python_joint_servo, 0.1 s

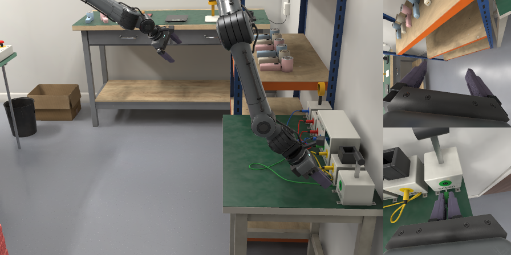R joints -33 45 -24 49 26 5 -92, 119 -702 58, 55 -45 -71, -63 -77 0, 11. L joints -58 40 -24 130 35 -24 129, 212 269 257, 71 0 -71, -66 -35 -66, 94. Torso joints 709. Base. Camera -935 -1464 833, 53 74 -42, 81 -59 -2
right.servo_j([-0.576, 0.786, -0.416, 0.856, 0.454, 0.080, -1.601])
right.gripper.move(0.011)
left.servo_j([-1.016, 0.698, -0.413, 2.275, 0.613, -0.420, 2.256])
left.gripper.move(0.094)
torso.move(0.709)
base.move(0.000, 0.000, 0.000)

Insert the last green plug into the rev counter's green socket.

right.servo_j([-0.567, 0.788, -0.417, 0.852, 0.448, 0.080, -1.601])
right.gripper.move(0.000)
left.servo_j([-1.015, 0.698, -0.414, 2.275, 0.613, -0.420, 2.256])
